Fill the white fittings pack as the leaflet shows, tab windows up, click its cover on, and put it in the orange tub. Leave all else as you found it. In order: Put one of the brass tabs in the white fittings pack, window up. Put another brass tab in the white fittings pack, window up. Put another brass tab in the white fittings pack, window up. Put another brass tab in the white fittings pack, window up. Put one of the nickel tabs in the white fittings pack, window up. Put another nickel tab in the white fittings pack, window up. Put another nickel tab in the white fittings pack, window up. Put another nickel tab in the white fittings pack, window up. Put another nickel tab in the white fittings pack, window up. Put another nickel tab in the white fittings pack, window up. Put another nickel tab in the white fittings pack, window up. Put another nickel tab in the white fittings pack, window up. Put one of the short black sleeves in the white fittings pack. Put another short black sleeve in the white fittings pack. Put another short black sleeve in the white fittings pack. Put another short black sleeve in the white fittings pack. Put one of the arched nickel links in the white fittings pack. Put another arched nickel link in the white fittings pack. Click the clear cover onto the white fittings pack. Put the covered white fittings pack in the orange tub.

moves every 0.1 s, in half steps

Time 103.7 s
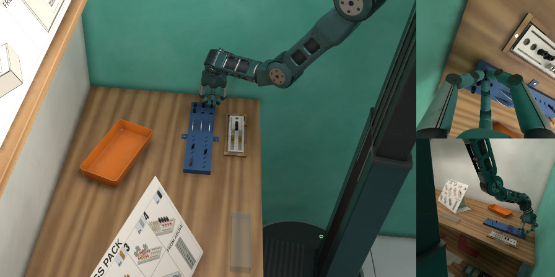C545 R520813614500600500496500400005t500488651i509505652m490505652e569734559

R550460465
R587478440
R606498425
R601514431
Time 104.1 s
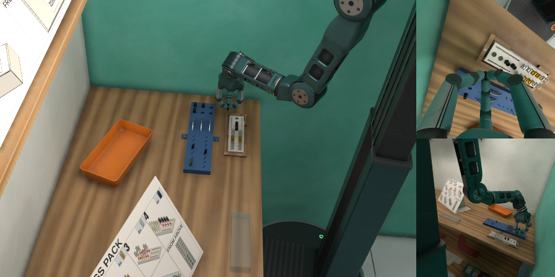C545 R537810602500600500496500400005t500488651i509505652m490505652e585742547

R566532455
R527544481
R502538498
R498526500
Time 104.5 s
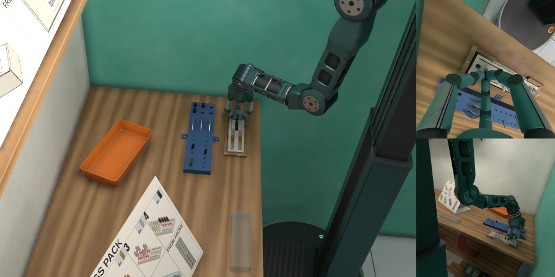C545 R543816598500600500496500400005t500488651i509505652m490505652e593743542

R500512500
hold
hold
hold
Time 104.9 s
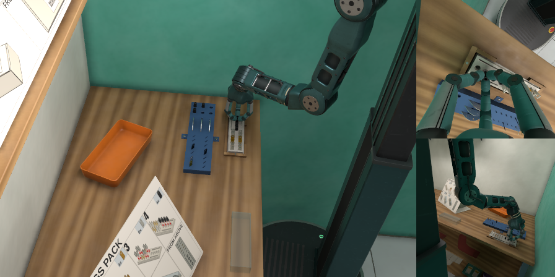C545 R543818598500600500496500400005t500488651i509505652m490505652e592743542

R500504500
R498506502
R500508502
R500506500
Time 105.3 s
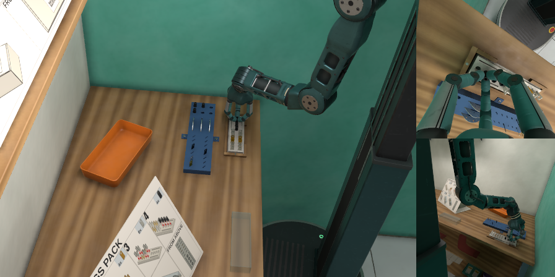C545 R543819598500600500496500400005t500488651i509505652m490505652e592743542

R500508500
R500510500
R500508500
hold
